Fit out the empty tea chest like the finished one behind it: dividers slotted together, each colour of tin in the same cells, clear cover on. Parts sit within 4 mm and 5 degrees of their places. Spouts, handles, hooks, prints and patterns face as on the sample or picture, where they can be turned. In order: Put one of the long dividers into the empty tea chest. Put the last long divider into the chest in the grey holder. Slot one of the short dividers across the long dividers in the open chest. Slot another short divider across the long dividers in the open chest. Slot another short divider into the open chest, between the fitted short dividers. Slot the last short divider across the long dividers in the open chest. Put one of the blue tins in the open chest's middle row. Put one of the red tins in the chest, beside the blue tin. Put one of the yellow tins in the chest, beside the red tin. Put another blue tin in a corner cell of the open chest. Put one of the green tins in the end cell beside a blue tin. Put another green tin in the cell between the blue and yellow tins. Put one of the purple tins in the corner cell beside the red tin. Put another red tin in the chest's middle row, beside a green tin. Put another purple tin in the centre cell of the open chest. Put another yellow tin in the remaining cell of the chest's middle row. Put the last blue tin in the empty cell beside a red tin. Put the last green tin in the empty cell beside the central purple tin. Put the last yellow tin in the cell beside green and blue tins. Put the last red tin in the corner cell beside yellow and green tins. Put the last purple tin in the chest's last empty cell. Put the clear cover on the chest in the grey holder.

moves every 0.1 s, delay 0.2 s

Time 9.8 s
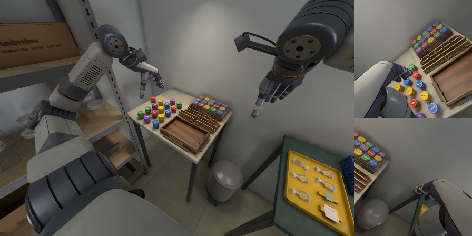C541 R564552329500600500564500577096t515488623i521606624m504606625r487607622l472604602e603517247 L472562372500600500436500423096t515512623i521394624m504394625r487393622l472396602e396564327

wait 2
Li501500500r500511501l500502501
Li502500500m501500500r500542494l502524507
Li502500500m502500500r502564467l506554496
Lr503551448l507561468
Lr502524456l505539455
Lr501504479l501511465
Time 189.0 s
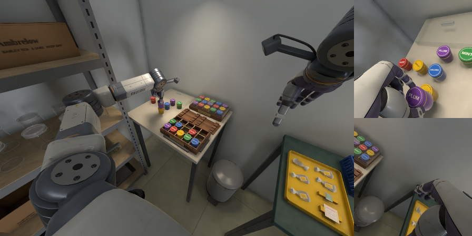C541 R575552320500600500564500577096t515488623i521606624m504606625r487607622l472604602e611518237 L477605415500600500525500403022t515479625i514428625m507456564r490459557l479459552e414562342

L538502456500505500500
L537502457500505500500
L537501456499504500500
L538501456499504500500
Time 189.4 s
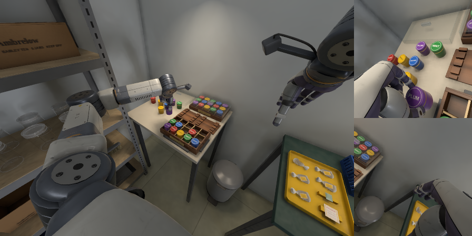C541 R575552320500600500564500577096t515488623i521606624m504606625r487607622l472604602e611518237 L491606397500600501519501402022t515479625i514428625m507455563r490458556l478458551e417564344

L537501457499504500500e524505511
L536501458500504500500e526505511
L531503463500503500500e525504510
L523508473499503500500e520506507
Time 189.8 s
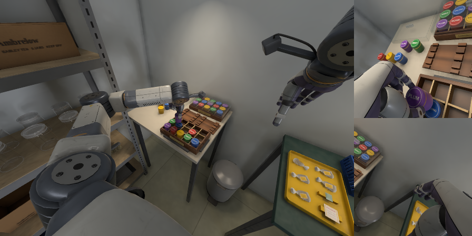C541 R575552320500600500564500577096t515488623i521606624m504606625r487607622l472604602e611518237 L506606380500600500513500401022t515479625i514428625m507455563r490458556l478458551e426566348

L514509484e512505504
Le505505501
hold
hold
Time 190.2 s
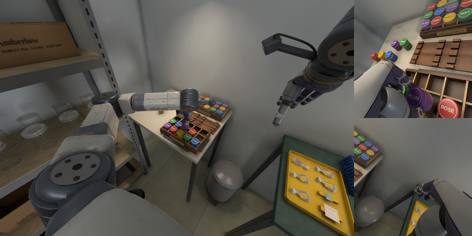C541 R575552320500600500564500577096t515488623i521606624m504606625r487607622l472604602e611518237 L512609372500600500511500401022t515479625i514428625m507455563r490458556l478458551e432568350

hold
L500509501500501500500
L500518501
L500523501
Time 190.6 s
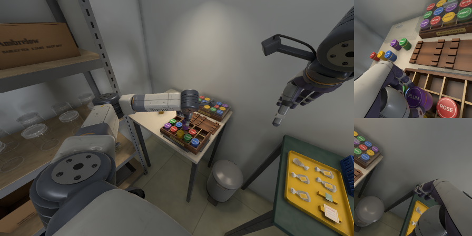C541 R575552320500600500564500577096t515488623i521606624m504606625r487607622l472604602e611519237 L512610373500600500510500401022t515479625i514428625m507455563r490458556l478458551e432569350

L500522501
L500522500
L500520500t500488498i503512498r499499500
L500513500
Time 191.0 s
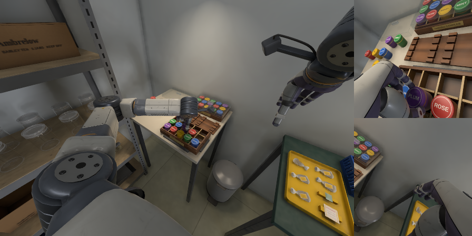C541 R575552320500600500564500577096t515488623i521606624m504606625r487607622l472604602e612518237 L512619373500600499510499400022t515479625i514428625m507455563r490458556l478458551e431572349

hold
L500501500
hold
hold
